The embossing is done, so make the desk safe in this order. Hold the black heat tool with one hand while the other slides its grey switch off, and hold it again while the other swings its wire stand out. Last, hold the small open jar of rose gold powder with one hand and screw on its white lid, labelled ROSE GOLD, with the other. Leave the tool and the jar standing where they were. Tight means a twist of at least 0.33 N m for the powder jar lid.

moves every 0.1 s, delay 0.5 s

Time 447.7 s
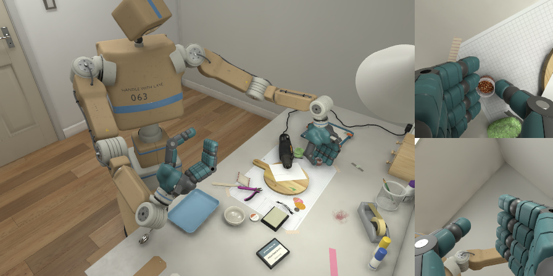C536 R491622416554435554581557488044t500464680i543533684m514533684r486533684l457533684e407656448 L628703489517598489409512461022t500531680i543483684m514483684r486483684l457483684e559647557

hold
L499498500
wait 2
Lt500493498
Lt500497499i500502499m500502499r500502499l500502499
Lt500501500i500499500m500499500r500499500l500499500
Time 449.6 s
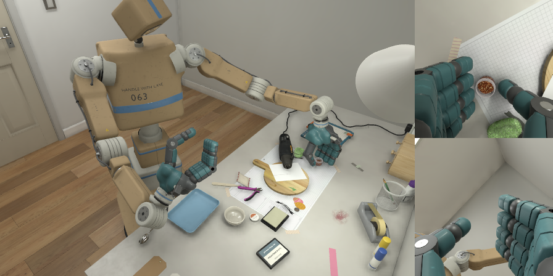C536 R491622416554435554581557488044t500464680i543533684m514533684r486533684l457533684e407657448 L628703489517598489409512461044t500539681i543469684m514469684r486469684l457469684e559647557

hold
L498495501
L498492501
L499486502t500498500
L499480501t500496500
L499478501t500495500
L498479501
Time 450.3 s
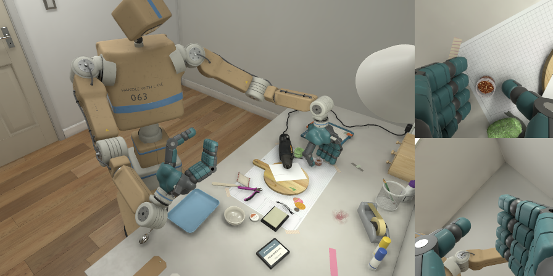C536 R491622416554435554581557488044t500464680i543533684m514533684r486533684l457533684e407657448 L628703489517598489409512461054t500544680i543464683m514464683r486464683l457464683e559647557

L498484501
L498489501
R498498502 L499494501
hold
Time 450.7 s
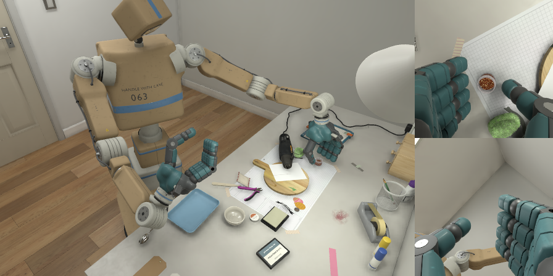C536 R491622416554435554581557488044t500464680i543533684m514533684r486533684l457533684e407657448 L628698489517598489409512461054t500543680i543464683m514464683r486464683l457464683e560645558

hold
hold
L496496496499498500500t500497500i500502500m500502500r500502500l500502500
L494494489499496500500t500491500i500508500m500508500r500508500l500508500
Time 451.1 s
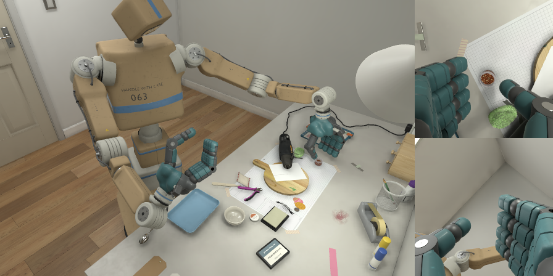C536 R491622416554435554581557488044t500464680i543533684m514533684r486533684l457533684e407657448 L628692489517598489409512461051t500540680i543464683m514464683r486464683l457464683e561642558

L490490479499493501500t500495500i500503500m500503500r500503500l500503500
L487488471498491502500t500492499i500503500m500503500r500503500l500503500
L483486463498489502500t500498500i500502500m500502500r500502500l500502500
L480486459498487502500t500495500i500505500m500505500r500505500l500505500
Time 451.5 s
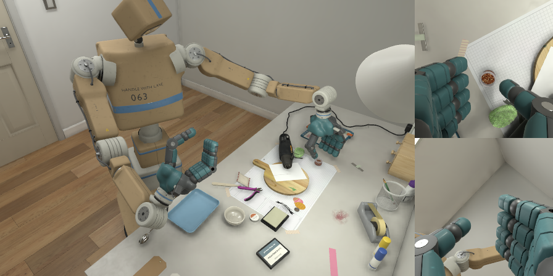C536 R491622416554435554581557488044t500464680i543533684m514533684r486533684l457533684e407656448 L628692489517598489409512460050t500540680i543464683m514464683r486464683l457464683e561642558

L476486457498486503500t500495500
L474489459498486503500i500504500m500504500r500504500l500504500
L472490460498486503500t500494499
L469492461499486503500t500484494i500507498m500507498r500507498l500507498
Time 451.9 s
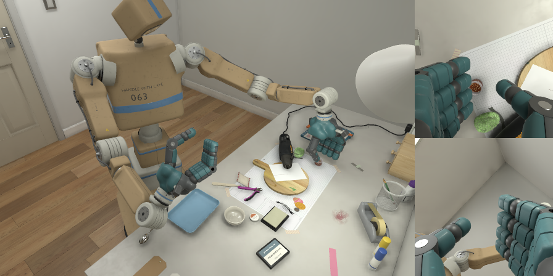C536 R491622415554435554581557488044t500464680i543533684m514533684r486533684l457533684e407656448 L624689479516598489414508450039t500533680i543469683m514469683r486469683l457469683e560642550

L465493463499486503500t500498499i500501500m500501500r500501500l500501500
L462495466499485503500t500491497i500504499m500504499r500504499l500504499
L461497470500485503500t500506503i500499501m500499501r500499501l500499501
L459499472500486503500i500499501m500499501r500499501l500499501
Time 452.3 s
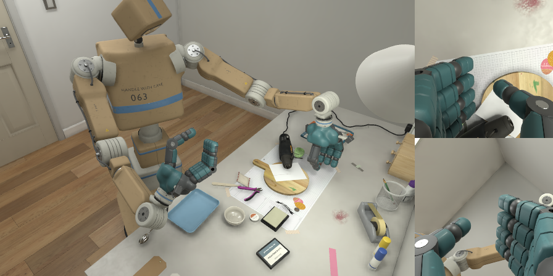C536 R491622415554435554581557488044t500464680i543533684m514533684r486533684l457533684e407657448 L614684460514598489426503433030t500529680i543474683m514474683r486474683l457474683e556640533

L457501473500486504500
L457501473500486504500
L456502474500486504500
L455503474501486504500t500501500
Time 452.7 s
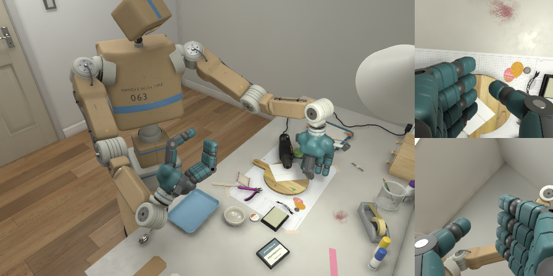C536 R491622415554435554581557488044t500464680i543533684m514533684r486533684l457533684e407657448 L599682444511599491443499418018t500521678i543477683m514477683r486477683l457477683e549640519

L455504476501486503500
L455504477501486503500
L455505479501486503500
L455504481501486503500
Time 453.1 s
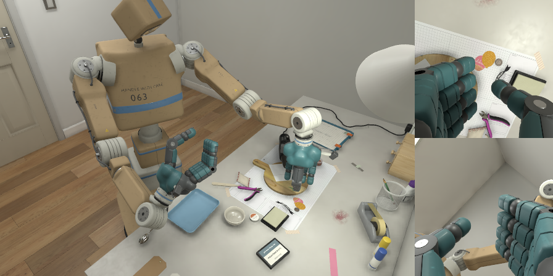C536 R491622415554435554581557488044t500464680i543533684m514533684r486533684l457533684e407657448 L581684432508600494462497408025t500527680i543476683m514476683r486476683l457476683e540641509

L458504484501488503500
L464503487501490502500
L474501491501493502500
L482500496501495501500
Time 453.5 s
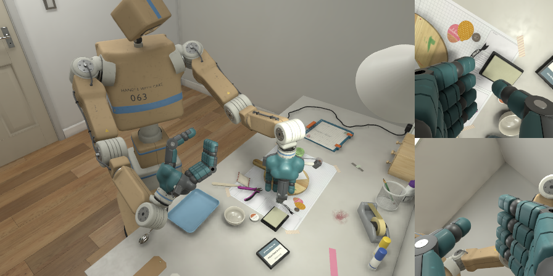C536 R491622415554435554581557488044t500464680i543533684m514533684r486533684l457533684e407657448 L562686421504600497483498402026t500527680i543476684m514476684r486476684l457476684e530641499

L491499499
hold
hold
hold
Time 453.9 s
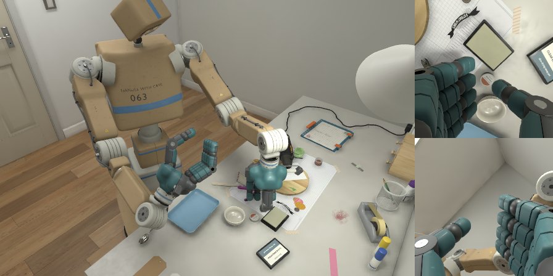C536 R491622415554435554581557488044t500464680i543533684m514533684r486533684l457533684e407657448 L546689413501600499500499400026t500527680i543476684m514476684r486476684l457476684e520640493

L498500504500501501500t500503500i500497500m500497500r500497500l500497500
L498502505500502501500
L497506505500504500500
L496508506499505500500
L496510506499504500500
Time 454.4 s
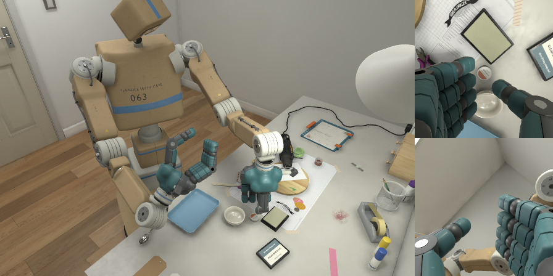C536 R491622415554435554581557488044t500464680i543533684m514533684r486533684l457533684e407657449 L543689412500600500503500400026t500527680i543476684m514476684r486476684l457476684e518639491

L497511504500503500500
L497511503
L498510502
L499510502
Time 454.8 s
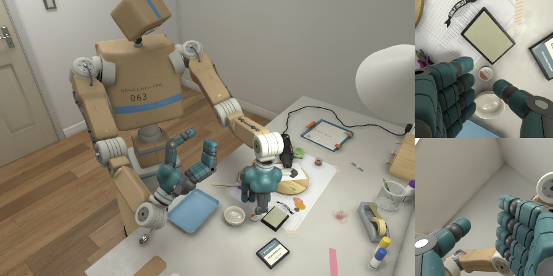C536 R491622415554435554581557488044t500464680i543533684m514533684r486533684l457533684e407657448 L542691413500600500500500400030t500529680i543473684m514473684r486473684l457473684e518641492

L499510502
L499509502
L499508502
L499506502
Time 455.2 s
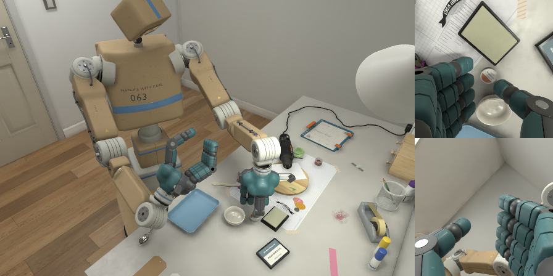C536 R491622415554435554581557488044t500464680i543533684m514533684r486533684l457533684e407657448 L541696414499600500495500400031t500530681i543473684m514473684r486473684l457473684e517645493

L498503502
hold
hold
L499501503
